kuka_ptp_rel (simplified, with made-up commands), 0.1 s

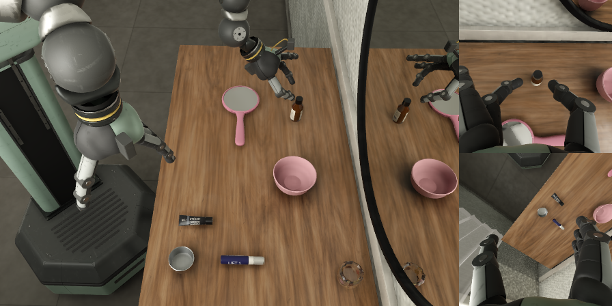R joints 129 -2 -121 77 -68 45 77, 559 25 1112, 0 0 -100, 0 100 0, 126, tips 0 -75 145, 23 74 147, 0 74 147, -23 74 147. L joints -14 96 -19 118 -35 -46 -127, 470 571 870, 51 44 -74, 65 -76 -1, 42, tips 0 31 145, 23 -102 129, 0 -29 147, -23 -102 129. Torso joints 730. Camera 925 -91 1639, -43 41 -81, 69 73 0

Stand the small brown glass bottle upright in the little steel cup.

L: PTP_REL {A1 -0.11, A2 -1.67, A3 0.56, A4 -1.09, A5 0.31, A6 -0.22, A7 -1.95}
L: GRIP(42.7)
